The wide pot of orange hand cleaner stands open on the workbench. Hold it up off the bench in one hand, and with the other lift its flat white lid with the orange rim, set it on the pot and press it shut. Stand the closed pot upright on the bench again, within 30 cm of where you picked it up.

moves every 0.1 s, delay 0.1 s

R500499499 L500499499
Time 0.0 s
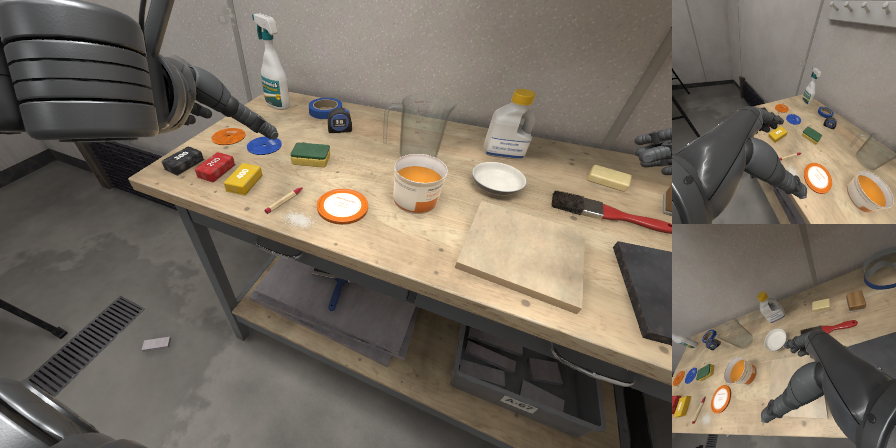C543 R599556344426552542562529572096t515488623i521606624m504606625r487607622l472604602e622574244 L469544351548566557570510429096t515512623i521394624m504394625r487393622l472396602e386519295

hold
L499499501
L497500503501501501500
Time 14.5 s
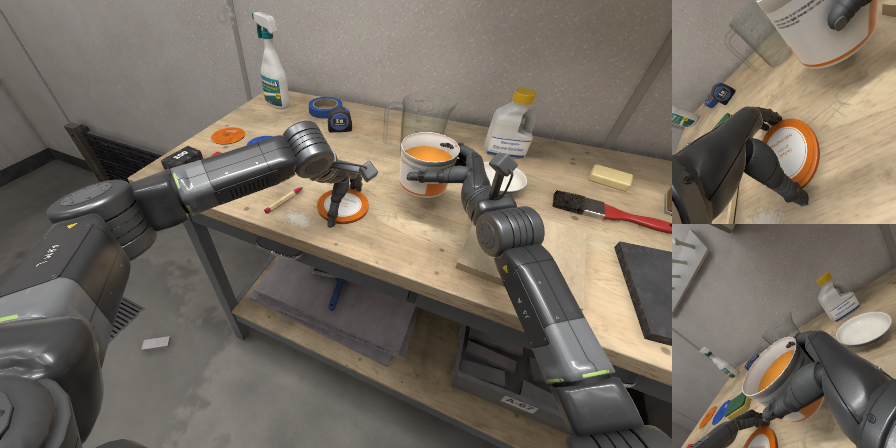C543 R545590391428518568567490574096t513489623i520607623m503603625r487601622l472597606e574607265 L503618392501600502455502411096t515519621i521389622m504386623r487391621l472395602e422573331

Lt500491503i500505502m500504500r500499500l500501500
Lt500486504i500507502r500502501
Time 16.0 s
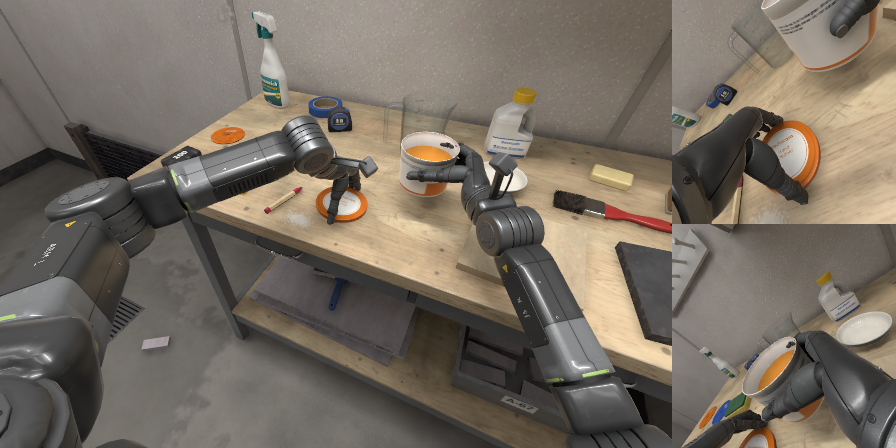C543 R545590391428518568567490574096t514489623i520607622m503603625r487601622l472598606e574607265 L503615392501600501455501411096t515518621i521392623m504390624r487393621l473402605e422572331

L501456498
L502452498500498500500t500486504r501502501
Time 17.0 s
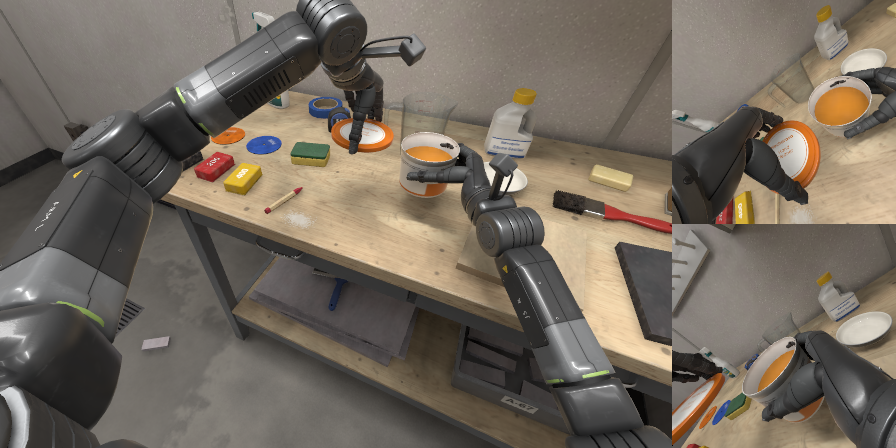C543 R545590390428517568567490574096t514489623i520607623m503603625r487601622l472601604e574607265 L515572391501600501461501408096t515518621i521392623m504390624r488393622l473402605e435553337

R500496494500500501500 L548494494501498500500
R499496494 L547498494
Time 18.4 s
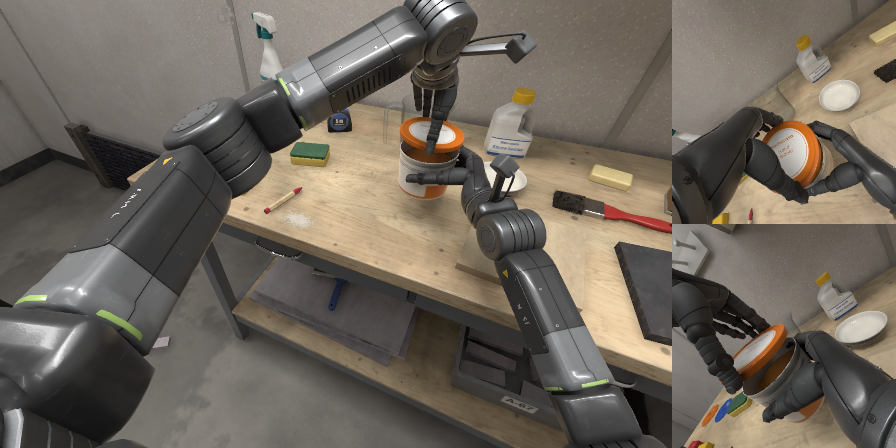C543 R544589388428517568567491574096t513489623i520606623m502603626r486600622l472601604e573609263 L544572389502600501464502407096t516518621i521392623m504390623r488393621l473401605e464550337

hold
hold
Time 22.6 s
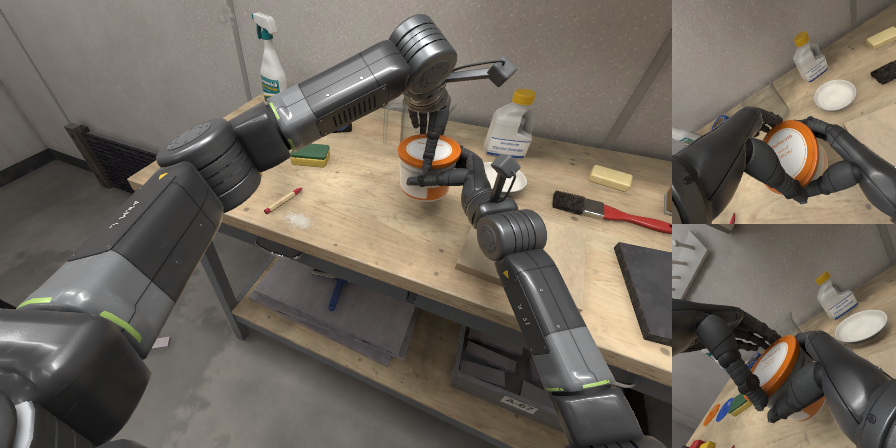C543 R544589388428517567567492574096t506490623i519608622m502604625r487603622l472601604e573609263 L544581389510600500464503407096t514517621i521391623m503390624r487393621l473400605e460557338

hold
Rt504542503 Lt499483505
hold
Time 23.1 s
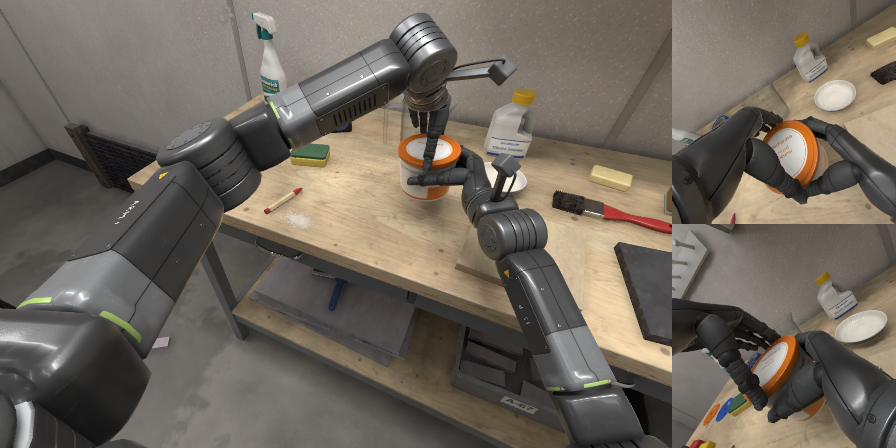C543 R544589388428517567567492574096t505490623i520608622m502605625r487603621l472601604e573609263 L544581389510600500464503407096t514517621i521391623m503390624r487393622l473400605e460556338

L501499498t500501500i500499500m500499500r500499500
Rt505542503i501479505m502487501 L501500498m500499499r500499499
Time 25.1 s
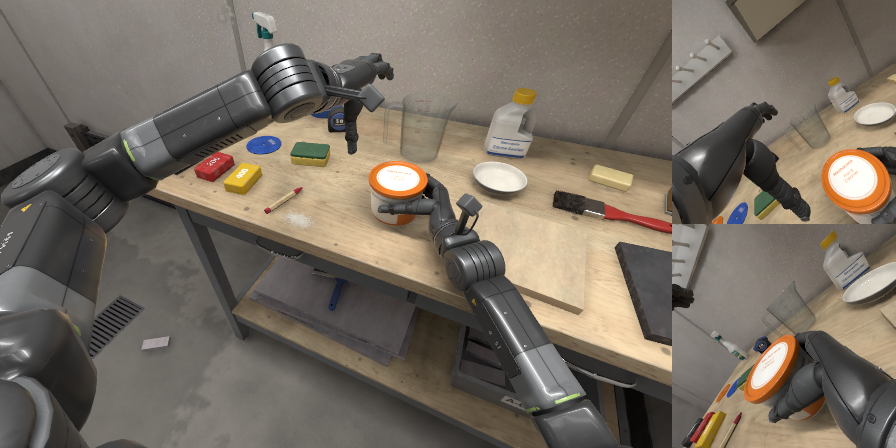C543 R530604385422512561561496579096t504491623i520607622m503605625r487604621l472601604e571612261 L513565392534583544457555429096t515531612i521376612m504375614r488375610l471379589e414563329

L471503500515505494500
L478502499511504496500
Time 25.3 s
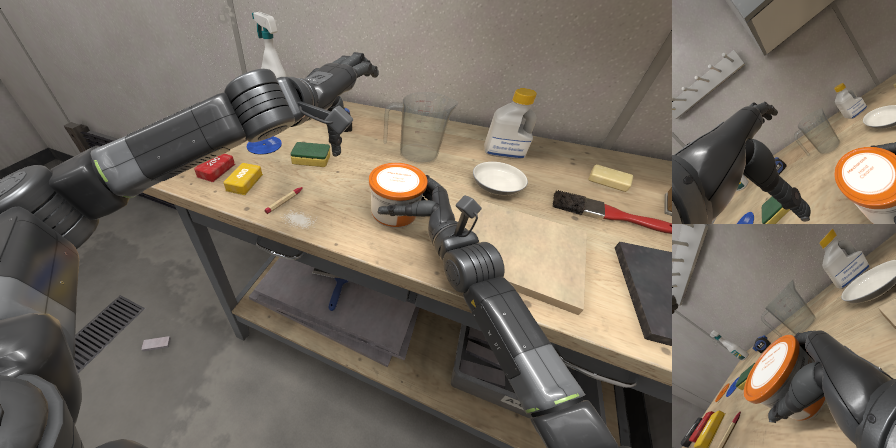C543 R530604385422512561561496579096t505491623i520608622m503605625r487604621l472601604e571612261 L508565393539577550458563435096t515531612i521376612m504375614r488375610l471379589e406565324

L487500499507502497500
Rt506541503 L495500499
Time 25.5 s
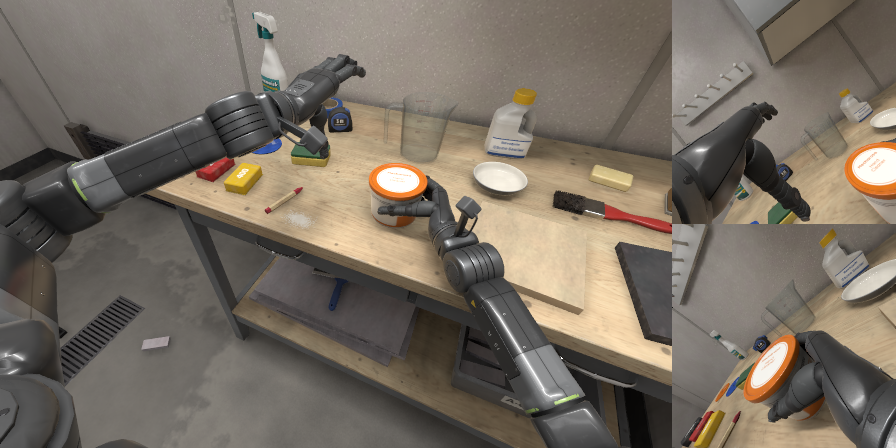C543 R530605385422512561561496579096t506491623i520608622m503605625r487604621l472601604e571612261 L502566393544569557458572445096t515531612i521376612m504375614r488375610l471379589e400566320

hold
hold
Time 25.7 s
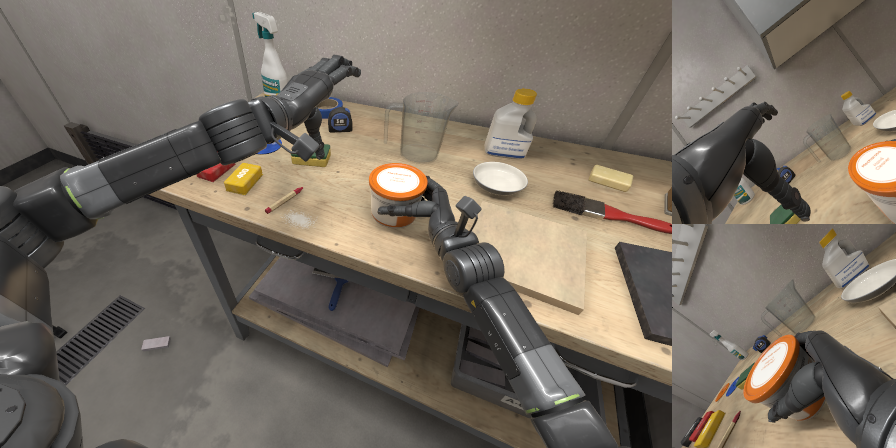C543 R530605385422512561561496579096t506491623i520608622m503605625r487604621l472601604e571612261 L500566394545567559459574447096t515531612i521376612m504375614r488375610l471379589e399567318

R500498499t503531504i500485504m501489501r501495501
R500499499t501510503i500495502m500496501r500498500
R501499498t500499500i500501500m500501500r500501500 L500498498
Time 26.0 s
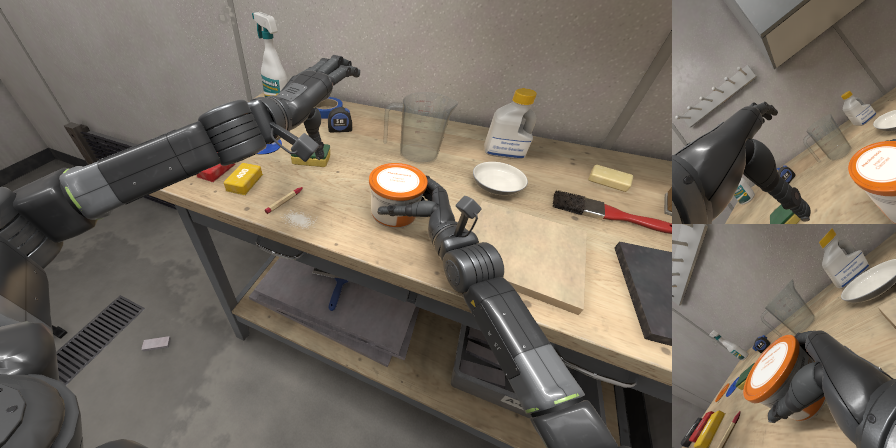C543 R530605385422512561561496579096t506490623i520608622m502605625r488604621l472601604e571612261 L500566394545567559459574447096t515531612i521376612m504375614r488375610l471379589e399567318

Ri500501499m500502500r500502500l500502499
R501499497t500501500i500501499m501502499r500502500l500503498
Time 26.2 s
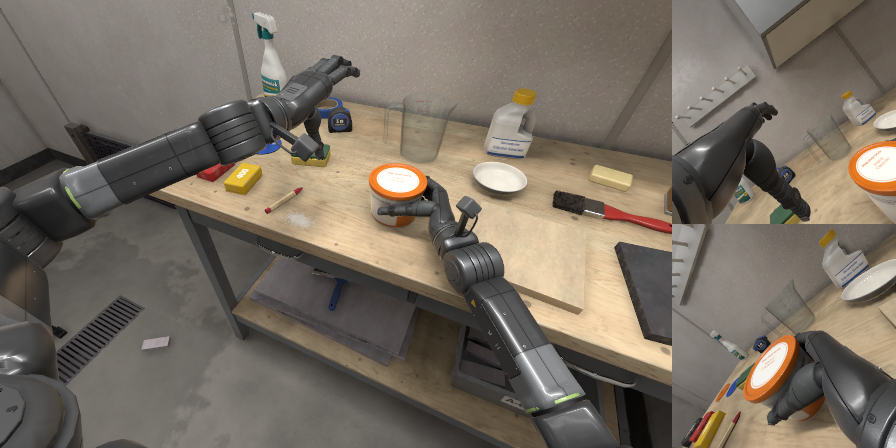C543 R530605385422512561561496579096t506488622i519610622m502606625r487605621l472601604e571612261 L500566394545567559459574447096t515531612i521376612m504375614r488375610l471379589e399567318

R502499497t501500500i501501499m501502499r500502500l500503498
R503499497t502496499i501505497m501505497r500507497l500507496
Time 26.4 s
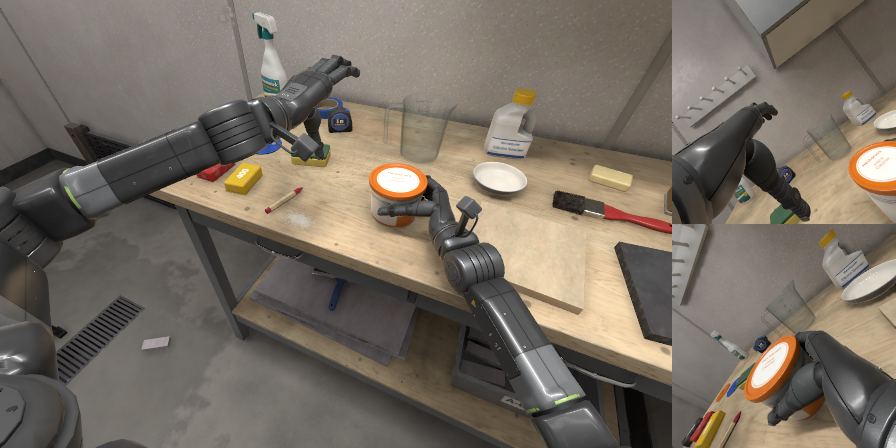C543 R530604385422512561561496579096t505488622i519611621m502608625r487606621l472603603e571612261 L500566394545567559459574447096t515531612i521376612m504375614r488375610l471379589e399567319

R503499497t505486494i501513491m501511493r500512493l499513491
R504497496499500499500t508483491i501516488m501511492r500515490l498516487
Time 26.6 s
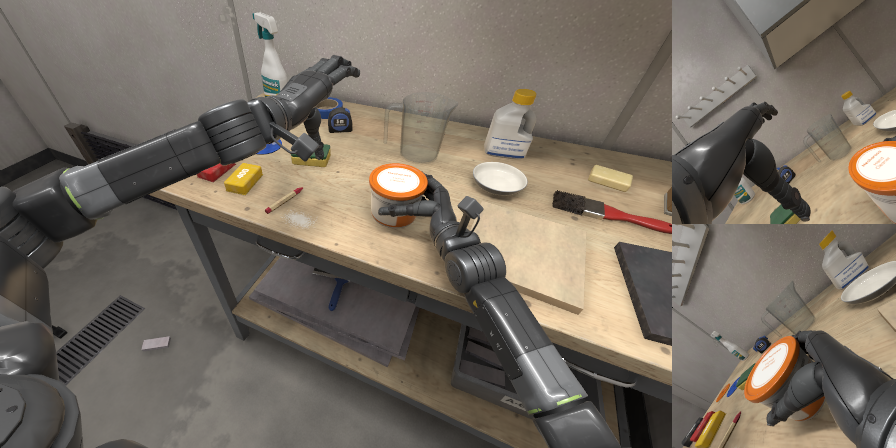C543 R531604385422512561561495579096t507486621i520614619m503611623r487610620l473605602e572612261 L500566394545567559459574447096t515531612i521376612m504375614r488375610l471379589e399567319

R506494495497500497500t505486492i501513490m501511492
R511488491495500495500t504493496i501506496m500507495r500507495l500505495
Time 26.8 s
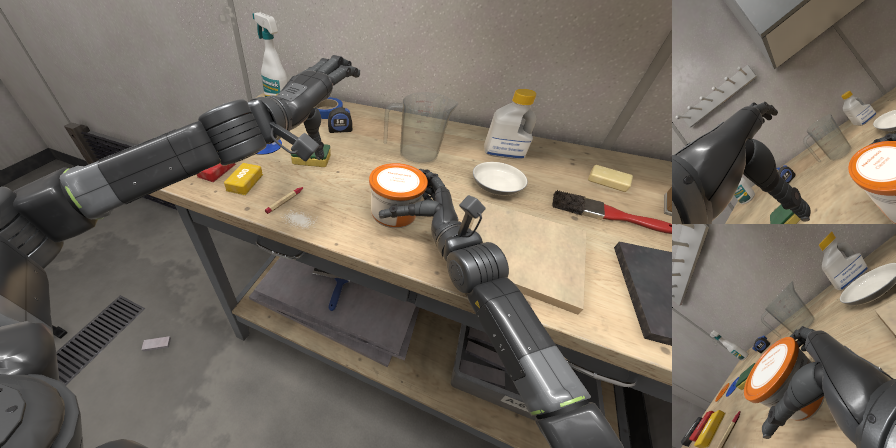C543 R532604384422513561561496579096t512473615i521625611m504619617r487620613l472615594e572613261 L500566394545567559459574447096t515531612i521376612m504375614r488375610l471379589e399567319

R516482487493500493500t502498498i500500501l500504496
R522477483491501490500t500499499i500497503m500502499
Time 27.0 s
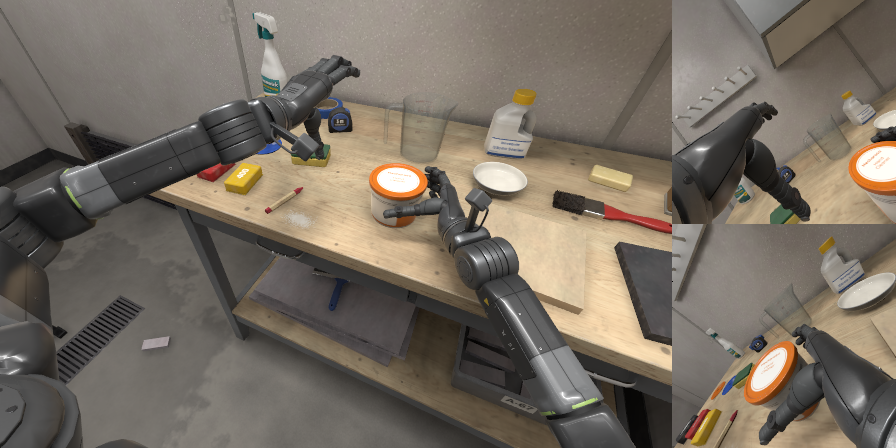C543 R534601382423519561561497579096t514469613i521628608m504623614r487624610l472616593e575612260 L500566394545567558459574447096t515531612i521376612m504375614r488375610l471379589e399567319

R525474479490500488500t500500499i500496503
R527472477488500486500t501500499i500497502l499503497e541474501
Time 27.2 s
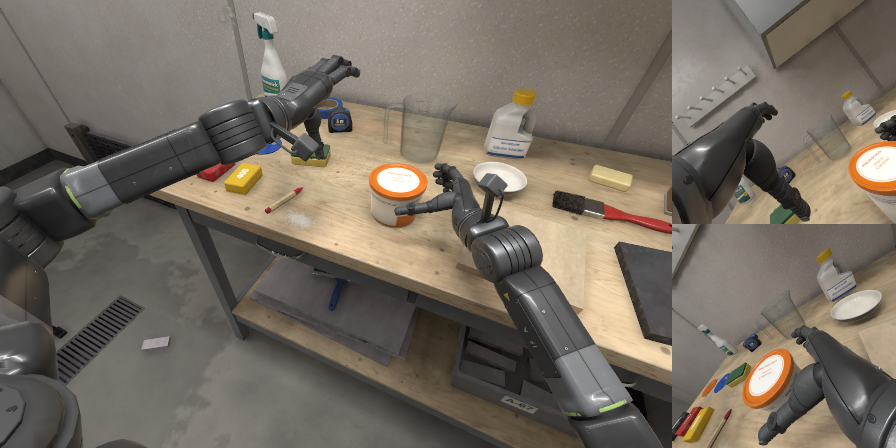C543 R538598380424526560562497579096t514469613i521627610m504624614r487624610l472617592e580610259 L500566394545567559459574447096t515531612i521376612m504375614r488375610l471379589e399567319

R528471476487500486500e545464502
R529472477488500486500
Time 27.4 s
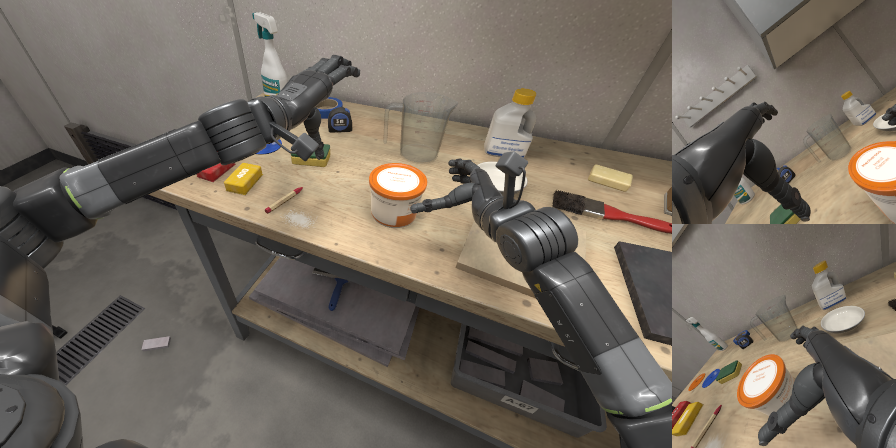C543 R543593375428538558562498579096t514469612i521625612m504624614r487624610l471618591e588606259 L500566394545567558459574447096t515531612i521376612m504375614r488375610l471379589e399567319

R527475479489500487500
R520481483491500490500
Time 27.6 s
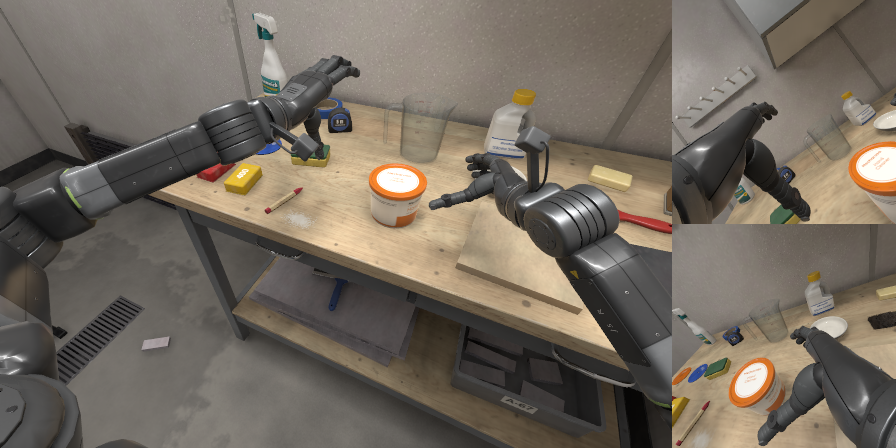C543 R551587369434553553562499578096t515469612i521624612m504624614r487624610l471620589e596598259 L500566394545567559459574447096t515531612i521376612m504375614r488375610l471379589e398567319

R513487489494499494500
R506493494497499497500
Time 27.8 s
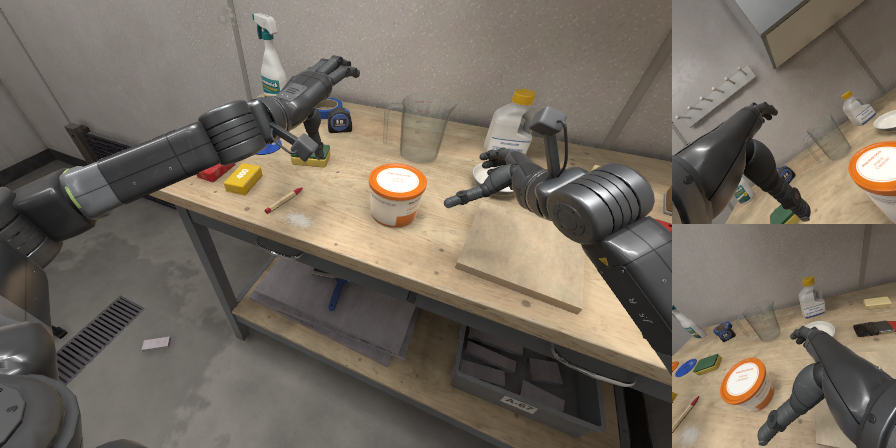C543 R555584366437560550562500578096t515469612i521624612m504624614r487624610l471620589e601593260 L500566394545567559459574447096t515531612i521376612m504375614r488375610l471379589e398567319

hold
hold
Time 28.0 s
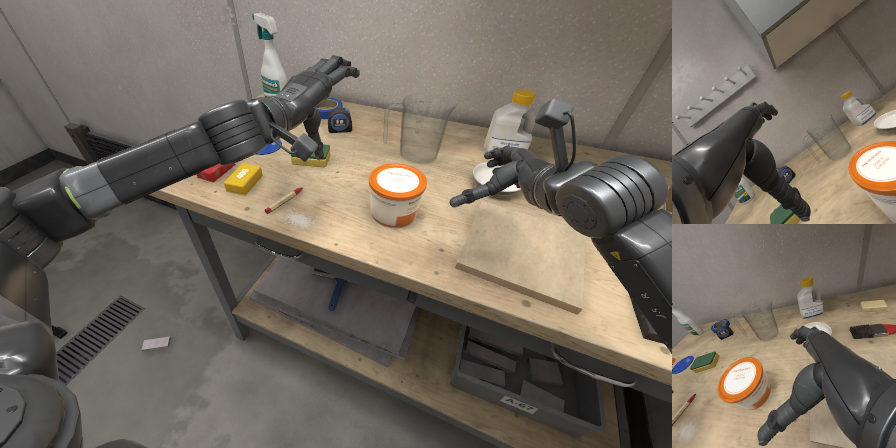C543 R556583366438561549562500579096t515469612i521624612m504624614r487624610l471620589e602591260 L500567394545567559459574447096t515531612i521376612m504375614r488375610l471379589e398567319

R501499499
L500498498501501500500
hold
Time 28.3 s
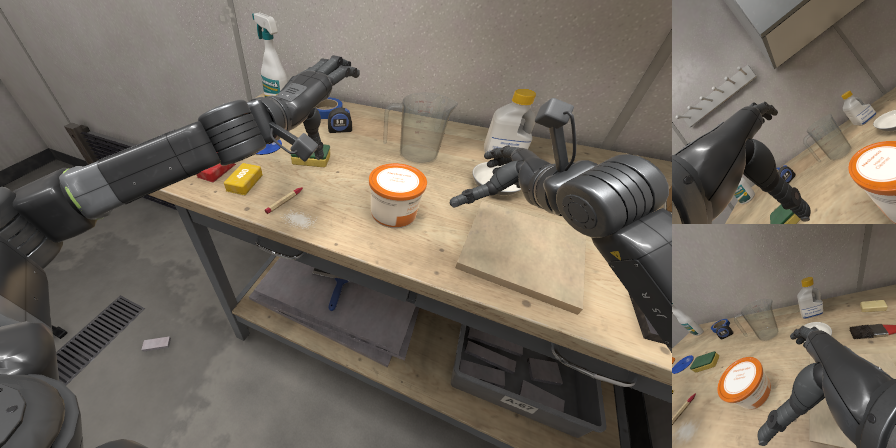C543 R556583366438561549562500579096t515469612i521624612m504624614r487624610l471620589e602591260 L500566394545567559459574447096t515531612i521376612m504375614r488375610l471379589e398567319

hold
L501499499
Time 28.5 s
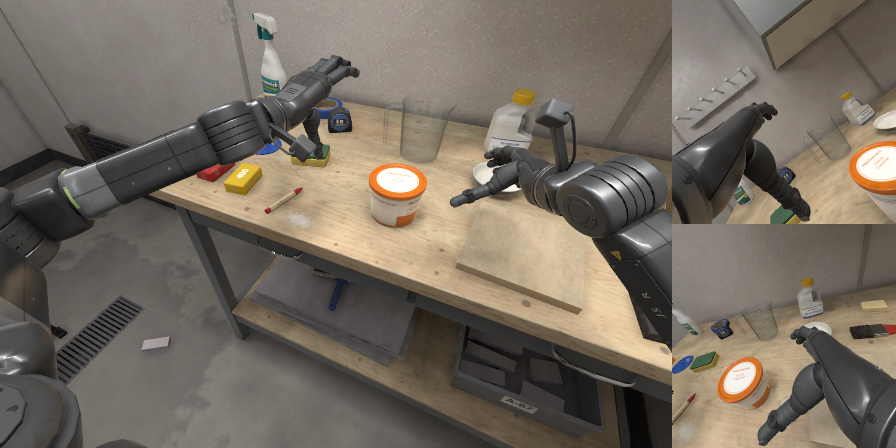C543 R556583366438561549562500579096t515469612i521624612m504624614r487624610l471620589e602591260 L500566394546567559459574447096t515531612i521376612m504375614r488375610l471379589e398567319

hold
hold
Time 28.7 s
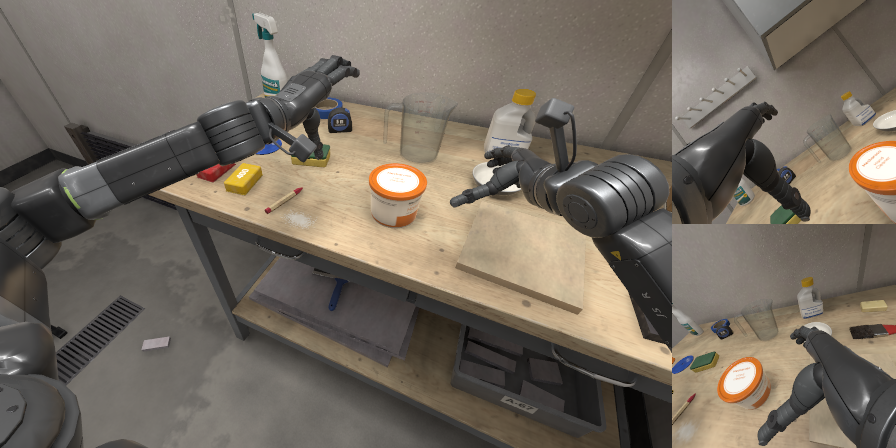C543 R556583366438561549562500579096t515469612i521624612m504624614r487624610l471620589e602591260 L500567394546567559459574447096t515531612i521376612m504375614r488375610l471379589e398567319

R500499499
hold
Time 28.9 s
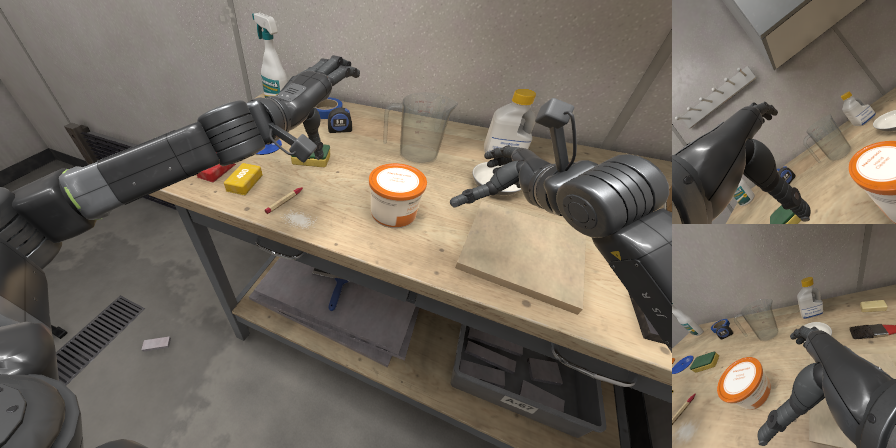C543 R556583366438561549562500579096t515469612i521624612m504624614r487624610l471620589e602591260 L500567394546567559459574447096t515531612i521376612m504375614r488375610l471379589e398567319

hold
R501499499
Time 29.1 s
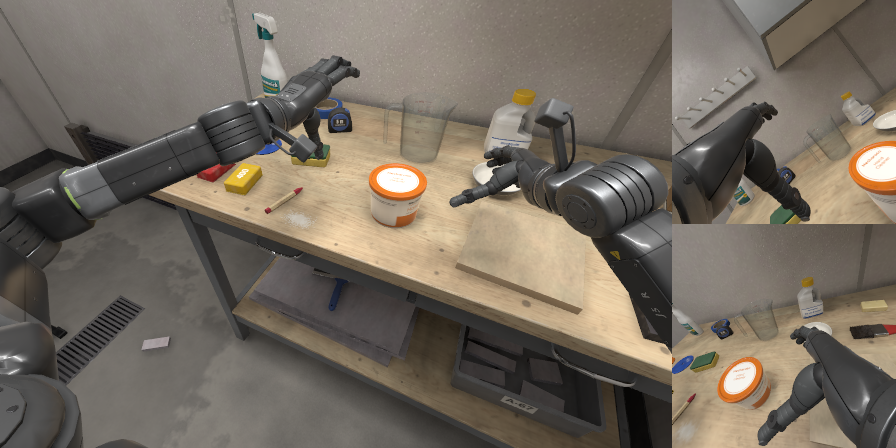C543 R556583366438561549562500579096t515469612i521624612m504624614r487624610l471620589e602591260 L500567394546567559459574447096t515531612i521376612m504375614r488375610l471379589e398567319

hold
hold
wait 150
done
